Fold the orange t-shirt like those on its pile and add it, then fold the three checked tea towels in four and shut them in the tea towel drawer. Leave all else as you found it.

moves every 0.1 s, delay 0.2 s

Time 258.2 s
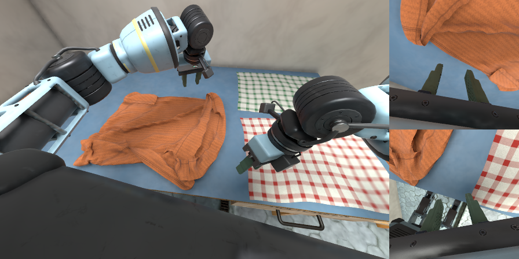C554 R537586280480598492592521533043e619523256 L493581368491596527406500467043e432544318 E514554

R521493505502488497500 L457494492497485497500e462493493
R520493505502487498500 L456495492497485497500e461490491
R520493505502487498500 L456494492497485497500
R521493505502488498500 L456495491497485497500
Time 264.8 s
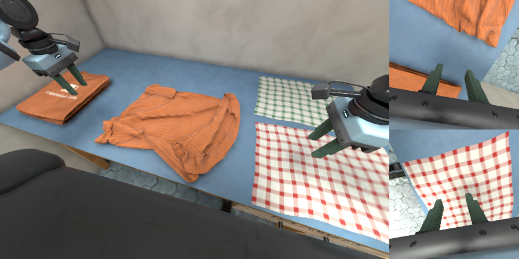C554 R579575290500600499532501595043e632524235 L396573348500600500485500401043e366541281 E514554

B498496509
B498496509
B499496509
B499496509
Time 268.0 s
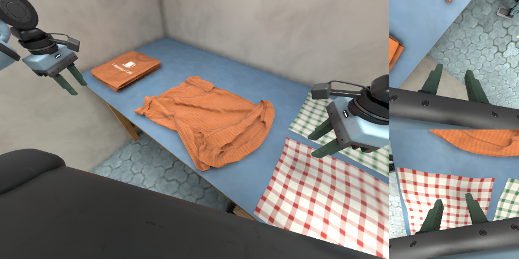C554 R579575290500600499532501595043e631524233 L396573348500600500485500401043e366541286 E514554

B493468568
B494472561
B495477551
B496483539
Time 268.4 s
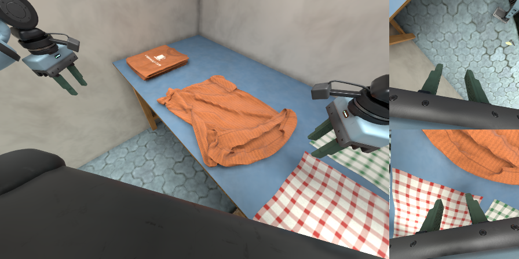C554 R579575290500600499532501595043e631524233 L396573348500600500485501401043e366541285 E514554

B497489525
B498495512
hold
hold
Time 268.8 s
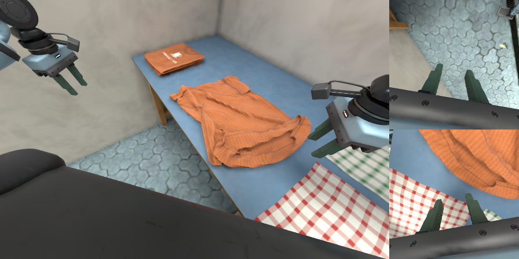C554 R579575290500600499532501595043e632524235 L396573348500600501485501401043e365541282 E514554

hold
hold
hold
hold
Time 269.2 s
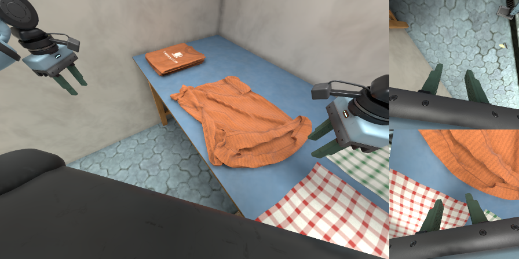C554 R579575290500600499532501595043e632524235 L396573348500600500485500401043e366541281 E514554

hold
R504500502500498499500 L512500499500498500500
R508500505500495498500 L526500498500496499500
R513501507500492497500 L539501497500494498500
R515502509501490496500 L547501496500492498500
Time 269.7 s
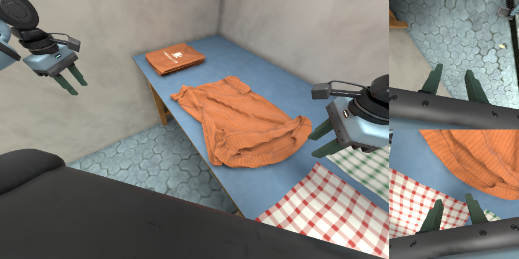C554 R579575290500600500531500595043e632524236 L398573348500600500486500401043e366541282 E514554

R516502510501489496500 L551501495500491498500
R516502510501489496497 L551501494501491498497
R516503510501489495500 L549502493501492498500e515502517
R516503511501489495500 L548503493500492498500e517500518
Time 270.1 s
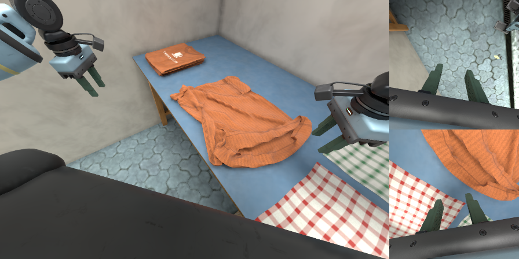C554 R585576294505600501517499599043e632524236 L416573346503600501497501400043e371543288 E514554

R515503511500489496500 L548503493500491498500
R515504511500490496500 L549504492500491498500
R514505511501490496500 L548505491500491498500
R514504512501489495500 L546504490500492497497
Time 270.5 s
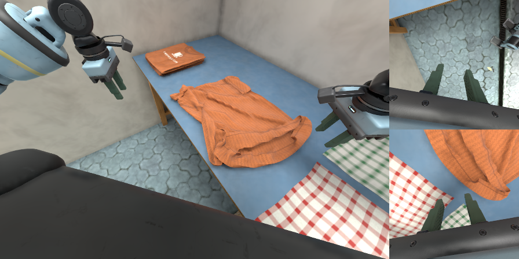C554 R592577298511599502501497600040e632525236 L437574343505600502510502400040e378543296 E514554

R514505512501489495500 L545504489500492497500
R514505512501489496497 L545505489500491498500
R514506512501489496500 L545506489501491498500
R514507512501490496500 L544506488501492498500e528502515
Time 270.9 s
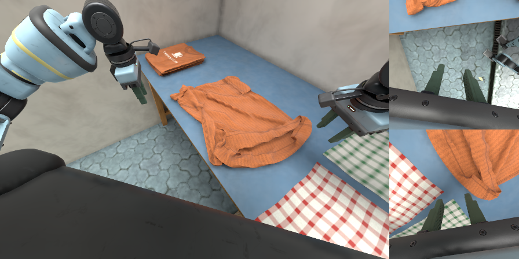C554 R598579303517598505485497599040e632526237 L457576339508600503522501403037e389546304 E514554

R513507512501490496500e499499502 L543506487500492498500e529501514
R512506513501489495500 L543506487500491498497
R512506513501489495500 L542507486500491498500
R512508513500489496500 L542508486500492498500
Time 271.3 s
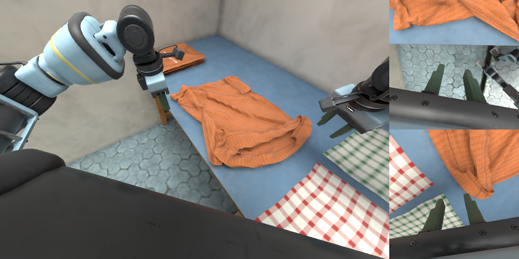C554 R604582308522597509469498595037e632527238 L476579334510599505535501406037e401547310 E514554

R512508513501491496500 L541508486500493498500
R511508514502493496500 L540509485501494498500
R510511515502496496500 L539512484501496498500
R509514517502498496500 L539515483e532506504
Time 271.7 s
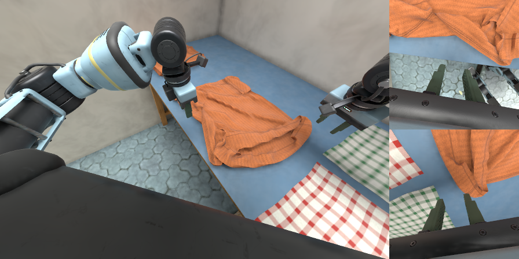C554 R609585314526596514455500589037e631528239 L494582328511599506546500411034e416550315 E514554

R508517520502500496500 L538519482501500499500e532507502
R506519521502500496500 L538522482501500498497e532511500
R505520522503500496500 L537525481e532514498
R504521522503500496500 L535525481e531514496
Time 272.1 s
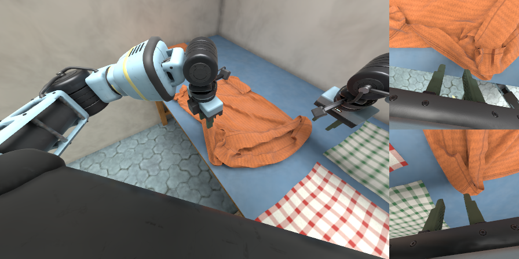C554 R613590321531593517451500587037e629530244 L511588320513599508549501413034e430553316 E514554

R503517519502500497500 L528519484501501499500e524511496
R502512512501500498500 L519514489e515507497
R501506506 L509507494500500499500
hold
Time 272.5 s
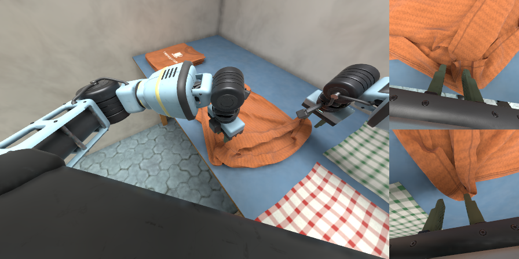C554 R615599330536591520451500587037e625534251 L526598313514599508549500413031e443558315 E514554

hold
hold
hold
hold
L499500500
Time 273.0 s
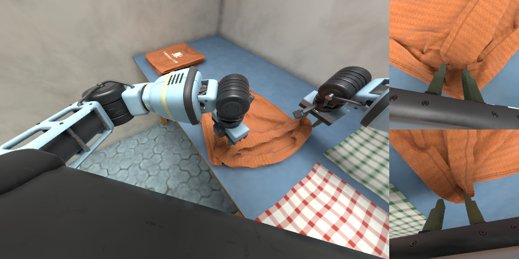C554 R616600332537591520451500587037e624535252 L528600311515599508549500413031e445559315 E514554

hold
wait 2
R502503499500500500497 L500503500
R503506499 L499506501
R503510499500500500497 L498510501
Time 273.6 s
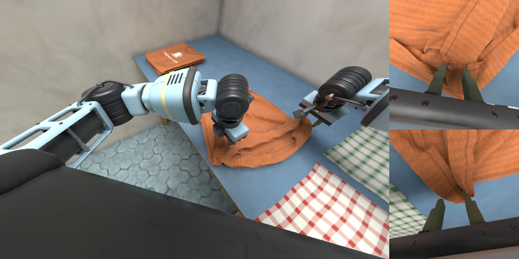C554 R616600332537591520451500587037e624535252 L528600311515599508549500413031e445559315 E514554

R504512499 L498512502
R505513499 L498513502
R504512499501500500497 L498513501501500500500
R503510499 L498510501
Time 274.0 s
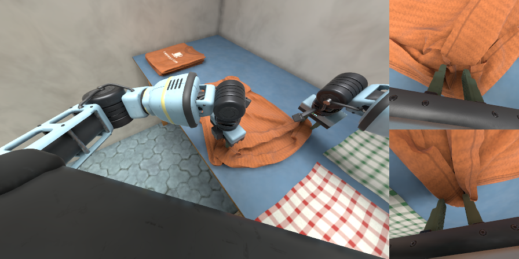C554 R617605331537591520451500587034e625536251 L527605312515599508549500413031e444561314 E514554

R503506499 L499506501
R501503500 L499503501
hold
hold
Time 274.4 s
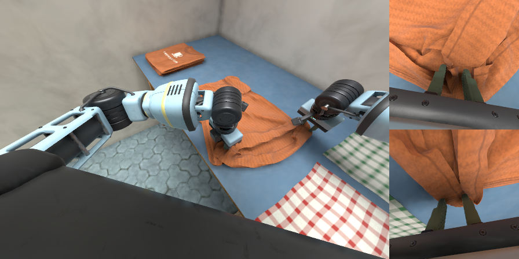C554 R619608331537590521451499587031e625538251 L527608312515598509549500413031e443564314 E514554

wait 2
R501501500 L500501500
R501502500
R501502500 L500502500
R501502500 L501502500
R501502501 L501502500
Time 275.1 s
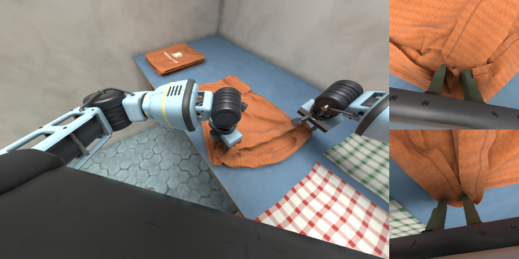C554 R619609331537590521451499587031e625539251 L526609312515598509549500413031e442564314 E514554

R501502501 L500502500
R501502500 L500502500
R501503500500500500494 L500502500500500500494
L501502500
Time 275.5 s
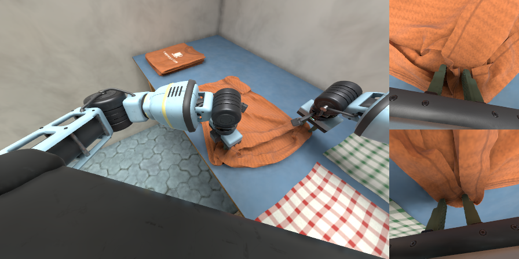C554 R619609331537590521451499587031e625539251 L527610312515598509549500413031e442564313 E514554

R501503501 L501502501
L501502501
R500502500499500500495 L500502500500500500495
L500502500
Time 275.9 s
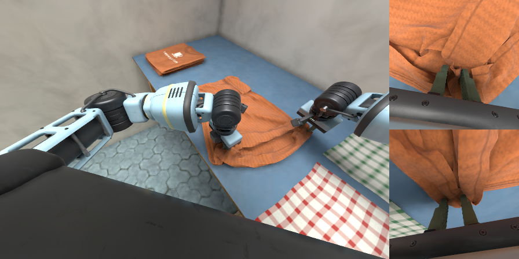C554 R620610332537590521451499587025e625539251 L527610312515598509549500413025e443565313 E514554

R501502499500500500495 L500502501500500500495
hold
R501503499499500500494 L500502500500500500494
hold
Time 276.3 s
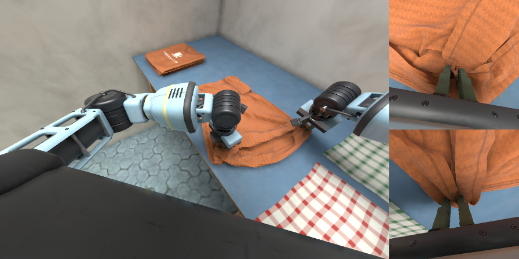C554 R619610332537591522451499587015e625539251 L527611312515598509549500413016e443565313 E514554

R501503500499500500497 L500502501500500500497
hold
hold
hold
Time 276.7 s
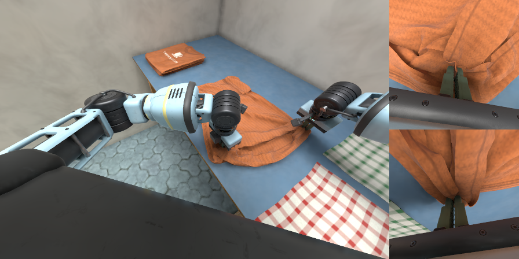C554 R620610332537591521451500587004e625539251 L527611312516598509549500413005e443565313 E514554

hold
hold
hold
hold
hold
L500501501
hold
L500502501
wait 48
R500497502501500500500 L499496501
R499490504502500500500 L499489500
R499481506503500501500 L499481500501500499500
R498476507504500502500 L499476499
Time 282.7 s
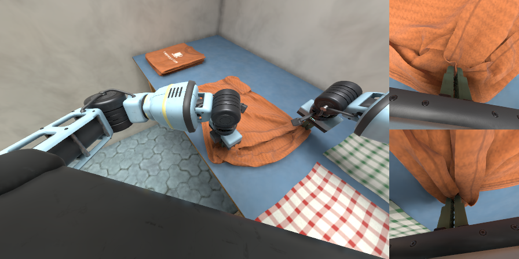C554 R619609332537590522451499587004e625539251 L527609312515598509549500413004e442565313 E514554

R498474507505500501500 L499473499501500499500
R498474508505501501500 L499473499
R498474508505501501500 L499474499500500499500
R498474508504500501500 L499474499501500498500
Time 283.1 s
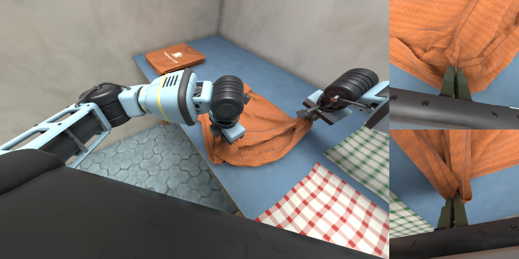C554 R619599335535589528451493587004e626536250 L526599312517598510549501413004e442561315 E514554

R498473508504500501500 L499473499
R498473508505500501500 L499473499
R498474508505500502500 L499474498500500499500e500483503
R498476507504500502500 L499475499
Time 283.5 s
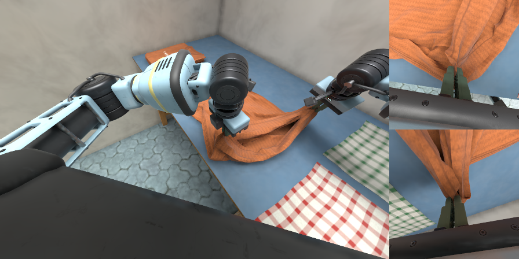C554 R618587338534588533452486586004e626532249 L526588312519598511549501413004e442556316 E514554

R498480506503500501500 L499480500501500499500
R498486505503500500500 L499486499
R500493503
L500498500
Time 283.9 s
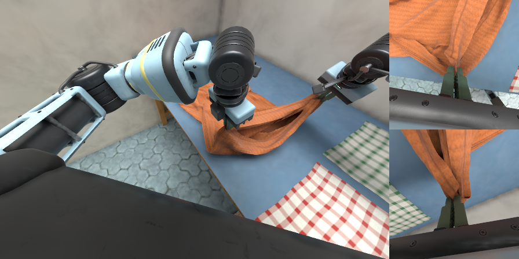C554 R617578341532587538452480585004e626529249 L525578311520597512549501413004e442549317 E514554

hold
R500500500
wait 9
R500495505502500501500 L499495499500500499500
R500489510505501501500 L498489498501500498500
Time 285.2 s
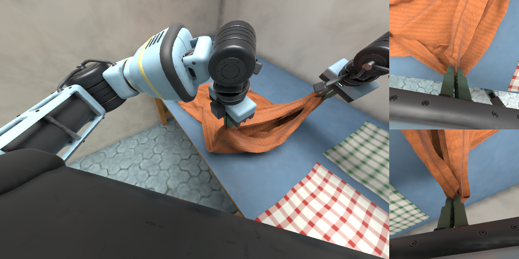C554 R617577342532586539452479585004e626529249 L525577311520597512549501413004e443548317 E514554

R500483515508501502500e498494501 L497483497502499496500
R499480518509501503500 L497479496502499496500
R499478519510501503500 L497477496502500496500
R500479519510501502500 L497478496502500496500
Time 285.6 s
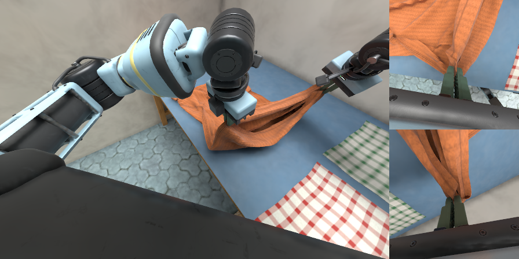C554 R617572346531583546453471584004e625528249 L524572310524596514550500413004e441547317 E514554

R500482516508501502500 L497483497501500496500
R500488511506501501500 L497488498
R500494506 L499494499500500499500
hold
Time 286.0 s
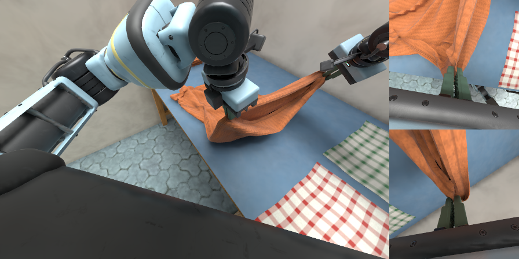C554 R617564354529578556456459580004e624526251 L523563309530594516549499413004e439544318 E514554

hold
hold
hold
R500497500 L499497500
R500491500501500500500e500498499 L500492500501500500500e501496499
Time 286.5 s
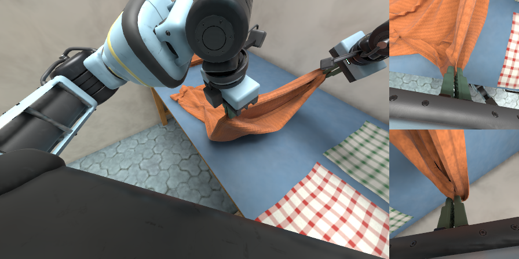C554 R617563355529577557456458579004e624526251 L523563308530594516550499413004e439543318 E514554

R500483500e500494499 L500484500e502491497
R501477499e498488499 L500478499e502485496
R500473500e497484500 L499474500e502481496
R500474500500500500500e497484500 L500475500501500500500e502481496
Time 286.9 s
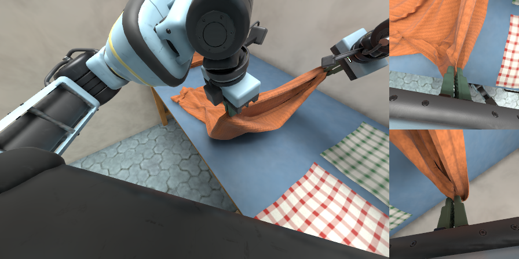C554 R617561356529576558456457579004e624529252 L523562310530594517549500413004e440545318 E514554

R500476500e497484499 L500477500e501481495
R500478499e497481498 L500478499e499479494
R500476500501500500500e496478498 L500476499e499477494
R500477500e495479498 L500478500e498478494
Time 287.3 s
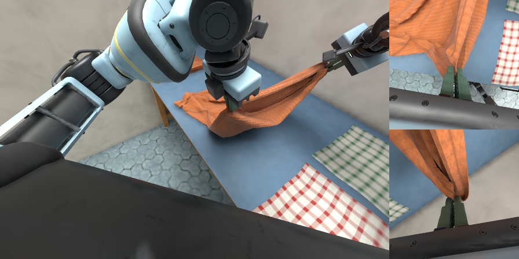C554 R618560359529576558456457579004e624532255 L524561313531593518550501413004e442547320 E514554

R500478499e495480498 L499480500e498479493
R500477499e494479498 L499479500501500500500e498478492
R500478500e493478498 L500479499e498478491
R500480500e492479497 L500480499e497479490
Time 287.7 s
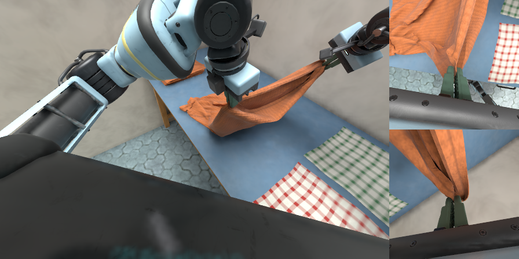C554 R619560364529576559456456578004e623533259 L525561318530593518549501413004e443547322 E514554

R500481500e491479497 L500480499e497479489
R500482500e489480496 L500481500e497479488
R499484500e487480497 L500483500e497481486
R500488500e484482497 L500486500499500500500e497483484
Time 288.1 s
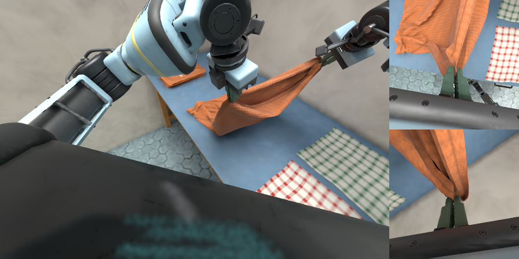C554 R621561372529576559456456578004e621534266 L527563325531593519549502413004e443549326 E514554

R500496501499500500500e480485498 L500492501e496486482
R501505501498500500500e484494500 L500500502498500501500e498496486
R500509501 L500505501e501504494
hold
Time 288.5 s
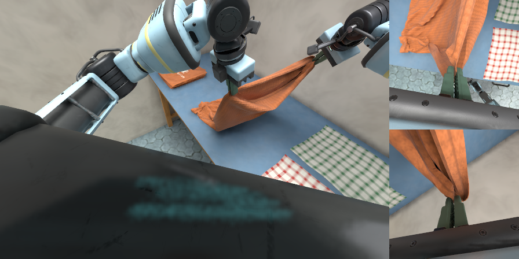C554 R624566383529576558456457579004e618536276 L530567337531593518549501413004e445550330 E514554

hold
hold
R500496499 L499497499
hold
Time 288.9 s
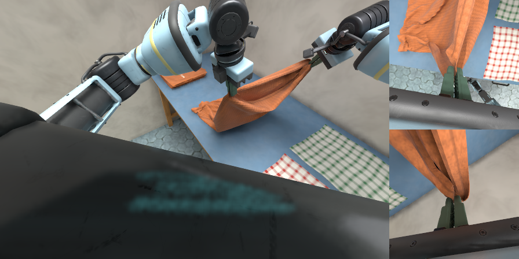C554 R624569384529577557456458579004e616537277 L531569338530594517549500413004e445552329 E514554

hold
hold
hold
hold
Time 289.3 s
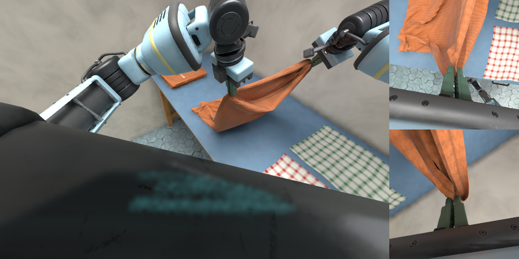C554 R624569384529577557456458579004e616537277 L531569338530594517549500413004e446552329 E514554

hold
hold
hold
hold
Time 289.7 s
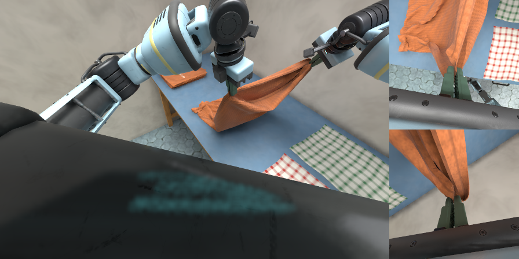C554 R624569384529577557456458579004e616536277 L531569338530594517549500413004e446552329 E514554

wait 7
R504492497502502500500 L501492499500501499500
R508484494505503501500 L503484497500502498500
R513475490508504501500 L504475496501502497500
R516470488509505501500 L505471495501503496500
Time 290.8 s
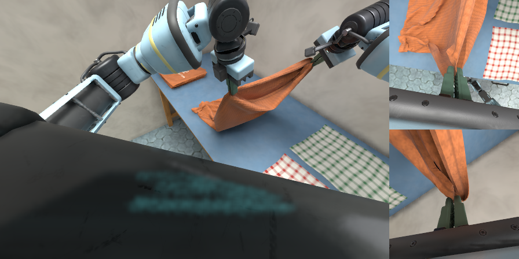C554 R625567383529576558457456579004e617536276 L531566338531594517549499413004e446551329 E514554

R517466489510505502500 L506468496501503495500e499476501
R516467490511505502500 L505468496501503495500e497472501
R514467490511506501500 L504467497501503496500
R513467491510506501500 L504467497501503496500
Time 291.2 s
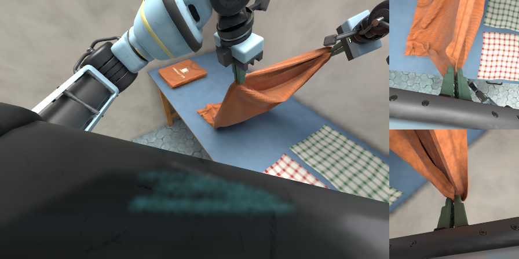C554 R632554379532568566464444575004e623533269 L533554336538591517545498411004e447544330 E514554

R512466492510506502500 L504466497501503496500
R511466493510506502500 L503467497501503495500
R509466495510506501500 L502467498501504495500
R507466497511505501500 L502466499501503496500
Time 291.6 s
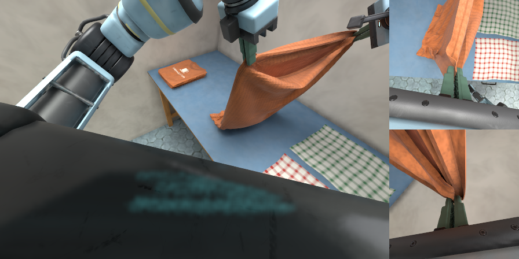C554 R637540375536558573471432568004e628531263 L535540335544588516541496409004e448536329 E514554

R506466498511505501500 L502466499501503496500
R504466499510505502500 L501467499501502496500
R501466500509504502500 L500466500500501496500
R500466501508503501500 L500466500500500496500
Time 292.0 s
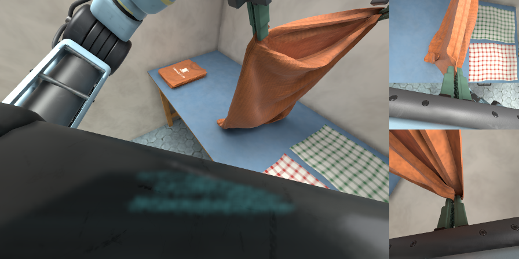C554 R640526373541547578478422559004e629528260 L536526334550585515536495407004e449529328 E514554

R501466501508503501500 L500466501501500496500
R501465501509503502500 L500466501501500497500
R500466501509503502500 L499465501501500497500
R500466502508503502500 L499465501501500496500
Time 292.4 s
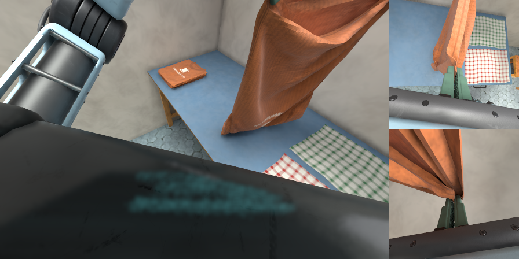C554 R640511373544538581482415549004e628524261 L536511335555582515535494407004e451521327 E514554

R500465502508503501500 L499465502501500496500
R499465503508503501500 L498466503500499497500
R499465503509502502500 L498465503500499497500
R499465503509502502500 L498465503501499496500
